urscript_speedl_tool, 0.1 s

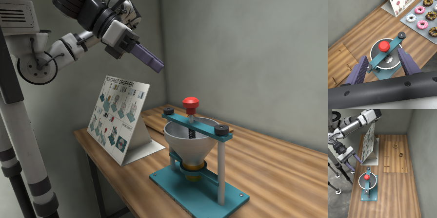R -19 47 483, 74 68 0, 1 -1 -100, 64. Base. Camera 399, -3 31 95, 100 8 0

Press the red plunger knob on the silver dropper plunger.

halt
